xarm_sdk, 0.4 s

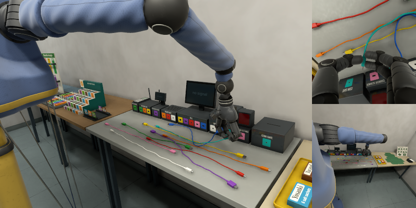R 551 -848 71, 8 -6 -99, 60 80 0, 3, tips 0 -14 158, 15 11 158, -15 12 160. Base. Camera -369 -1118 570, 77 56 -31, 57 -82 -9
arm.set_servo_cartesian([551.0, -848.3, 71.3, -179.8, 6.0, 143.2])
arm.set_gripper_position(16)
arm.move_thumb(0.0, -13.9, 158.1)
arm.move_index(15.2, 10.6, 158.2)
arm.move_middle(-15.2, 12.4, 160.1)
base.move(0.0, 0.0, 0.0)

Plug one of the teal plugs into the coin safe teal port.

arm.set_servo_cartesian([566.8, -952.1, 53.5, -179.9, 6.1, 167.5])
arm.set_gripper_position(0)
arm.move_thumb(0.0, 4.9, 144.9)
arm.move_index(15.2, -2.6, 150.7)
arm.move_middle(-15.2, -5.6, 149.8)
